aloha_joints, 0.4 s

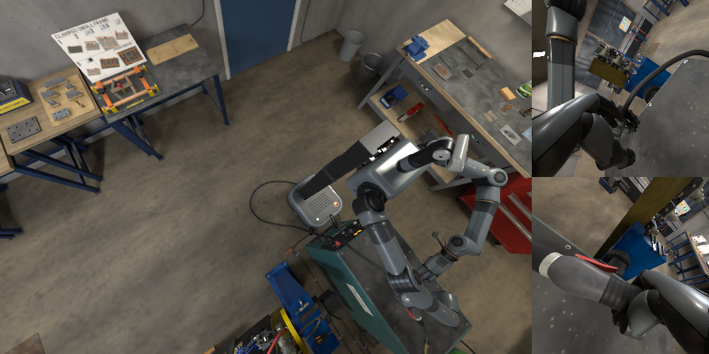R joints 92 44 -112 59 -78 87 -52, 609 -228 87, -8 21 -97, -23 -96 -19, 0, tips 16 37 120, 23 46 123, 6 44 121, -13 48 121. L joints 81 49 -83 94 -71 25 130, 540 -102 199, 37 -22 -90, 4 97 -22, 50, tips 17 -14 124, 27 -80 125, 6 -80 125, -16 -81 121. Torso joints 704. Base. Camera -110 -680 1227, -19 22 -96, 60 80 7
[1.407, 0.860, -1.444, 1.648, -1.239, 0.436, 2.271, 0.52, 0.017, -0.014, 0.124, 0.027, -0.080, 0.125, 0.006, -0.080, 0.125, -0.016, -0.081, 0.121, 1.607, 0.770, -1.955, 1.022, -1.356, 1.517, -0.907, 0.00, 0.016, 0.037, 0.120, 0.023, 0.046, 0.123, 0.006, 0.044, 0.121, -0.013, 0.048, 0.121, 0.704, 0.000, 0.000, 0.000]

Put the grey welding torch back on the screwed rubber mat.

[1.483, 0.659, -1.524, 1.514, -1.320, 0.369, 2.410, 0.52, 0.017, -0.014, 0.124, 0.027, -0.079, 0.125, 0.006, -0.080, 0.125, -0.016, -0.080, 0.121, 1.566, 0.764, -1.980, 1.032, -1.365, 1.403, -0.852, 0.00, 0.020, 0.060, 0.111, 0.021, 0.019, 0.106, 0.006, 0.041, 0.118, -0.013, 0.048, 0.121, 0.704, 0.000, 0.000, 0.000]
